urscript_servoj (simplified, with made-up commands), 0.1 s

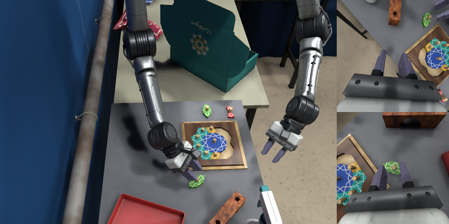R joints 14 -1 -16 54 47 -45 108, 500 -48 56, 34 59 -73, 87 -50 0, 32. L joints 8 26 -28 81 52 -44 140, 484 201 123, 42 -48 -77, -75 -66 0, 32. Torso joints 746. Base. Camera 1063 -152 997, -66 2 -75, 3 100 0
right: servoj([0.2440, -0.0161, -0.2726, 0.9499, 0.8231, -0.7786, 1.8921])
right: rq_move(168)
left: servoj([0.1367, 0.4491, -0.4869, 1.4208, 0.9130, -0.7667, 2.4352])
left: rq_move(168)
set_torso([0.746])
set_base([0.000, 0.000, 0.0000])

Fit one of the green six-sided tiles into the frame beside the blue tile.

right: servoj([0.3129, -0.0575, -0.2661, 0.7777, 0.8710, -0.7067, 1.8006])
right: rq_move(194)
set_base([0.000, 0.000, -0.0001])
